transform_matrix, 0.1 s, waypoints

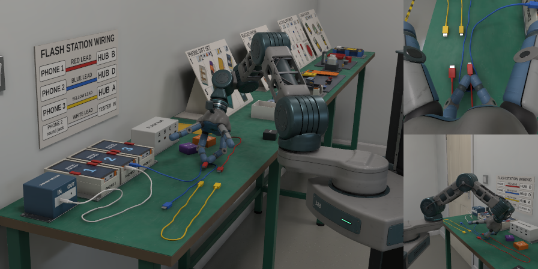R 278 -435 31, 45 46 -77, 12 -88 -46, 118, tips 0 -126 136, 128 0 134, 0 10 154, -11 0 154. Base. Camera 1118 1113 645, -45 -84 -29, -89 46 3
matrix: 0.885 0.118 0.451 0.278 -0.115 -0.882 0.457 -0.435 0.452 -0.456 -0.767 0.031; gripper: 0.118; thumb: 0.000 -0.126 0.136; index: 0.128 0.000 0.134; middle: 0.000 0.010 0.154; ring: -0.011 0.000 0.154
base: 0.000 0.000 0.000

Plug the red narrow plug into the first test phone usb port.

matrix: 0.878 0.056 0.475 0.283 -0.171 -0.891 0.421 -0.431 0.447 -0.451 -0.773 0.051; gripper: 0.102; thumb: 0.000 -0.126 0.135; middle: 0.000 -0.001 0.148; ring: 0.001 0.000 0.148
base: 0.000 0.000 -0.001
